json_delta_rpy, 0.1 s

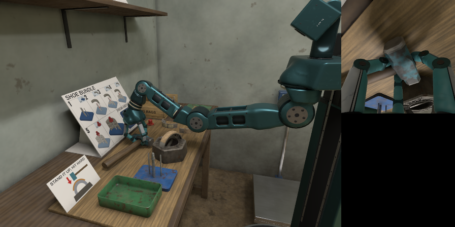R 657 -161 40, -16 6 -99, -98 -12 15, 39, tips 0 -20 151, 32 18 152, -23 13 152. Base. Camera 483 731 501, 3 -94 -35, -100 -3 -2

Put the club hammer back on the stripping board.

{"arm": {"position": {"x": 0.2, "y": -0.1, "z": -1.7}, "grip": 0.16, "middle": {"middle_x": 1.0, "middle_y": 0.5, "middle_z": 0.0}}}
